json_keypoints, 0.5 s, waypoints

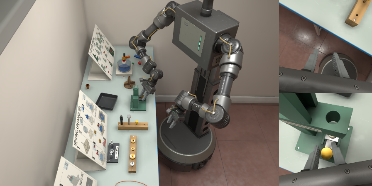R 392 -131 46, 53 -4 -85, -7 -100 0, 30. L 389 204 94, 34 -9 -94, -27 -96 0, 36. Base. Camera 1102 979 1404, -37 -60 -71, -85 52 1
{"right": {"points": [329.0, -126.3, 148.3, 394.0, -105.9, 46.3, 390.4, -156.2, 46.4]}, "left": {"points": [348.5, 214.8, 206.8, 381.4, 176.9, 94.3, 396.6, 230.3, 94.5]}, "base": [0.0, 0.0, 0.000]}

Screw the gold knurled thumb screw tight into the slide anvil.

{"right": {"points": [304.3, -128.0, 148.8, 369.3, -107.7, 47.0, 365.8, -157.2, 46.9]}, "left": {"points": [348.4, 215.0, 206.8, 381.3, 177.1, 94.3, 396.5, 230.5, 94.5]}}
